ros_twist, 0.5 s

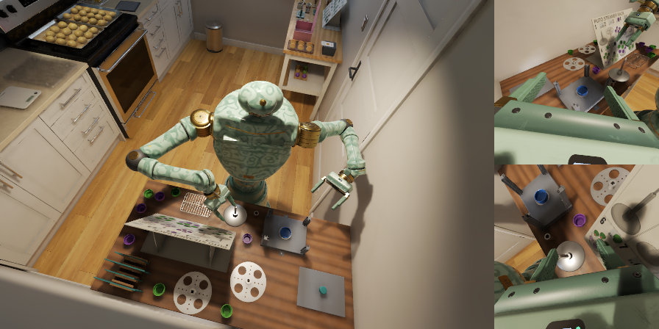R 389 -81 185, 24 51 -83, 86 -50 -6, 73. L 312 336 259, 66 -66 -34, -75 -61 -27, 110. Base. Camera 786 -34 1164, -56 2 -83, -8 99 7

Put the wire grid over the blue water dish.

right_twist: {linear: {x: -0.090, y: -0.218, z: 0.029}, angular: {x: 0.16, y: -0.12, z: 0.41}}
right_gripper: {position: 0.073}
left_twist: {linear: {x: 0.000, y: 0.000, z: 0.000}, angular: {x: 0.00, y: 0.00, z: 0.00}}
left_gripper: {position: 0.110}
cmd_vel: {linear: {x: 0.000, y: 0.000}, angular: {z: 0.000}}
